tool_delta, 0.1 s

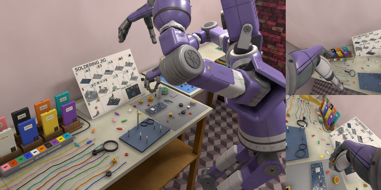R 72 744 1282, -1 100 0, -100 -1 -8, 7, tips 15 34 124, 24 56 125, 6 57 125, -10 42 57. L -7 336 948, 0 100 0, 98 0 -19, 96, tips 15 12 123, 21 -106 124, 4 -106 125, -13 -107 122. Base. Camera 877, 1 52 85, 100 -3 0

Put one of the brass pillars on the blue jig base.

R557514492500500496493t501509498i499495498m500496498r500501499 L500500500
